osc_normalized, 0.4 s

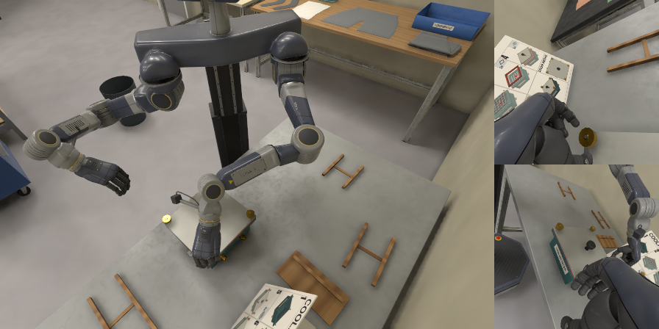R 267 -435 242, 0 -1 -100, 26 97 -1, 40, tips 15 19 124, 21 74 126, 4 74 125, -13 75 122, -28 76 109. L 532 -183 140, -1 0 -100, -92 40 1, 26, tips 15 -18 125, 15 -75 126, 6 -44 75, -10 -40 66, -22 -39 60. Base. Camera 857 -85 916, -64 10 -76, 22 97 -5

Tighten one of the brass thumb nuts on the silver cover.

[0.000, 0.000, 0.000, 0.000, 0.000, 0.000, 0.17, 0.000, 0.000, 0.000, 0.000, 0.000, 0.000, 0.000, 0.000, 0.000, 0.000, 0.000, 0.000, 0.000, 0.000, 0.000, -0.001, 0.001, -0.085, -0.001, -0.010, 0.001, 0.46, 0.000, 0.000, 0.000, 0.000, 0.000, 0.000, 0.000, 0.000, 0.000, 0.000, 0.000, 0.000, 0.000, 0.000, 0.000, 0.000, 0.000, 0.000]
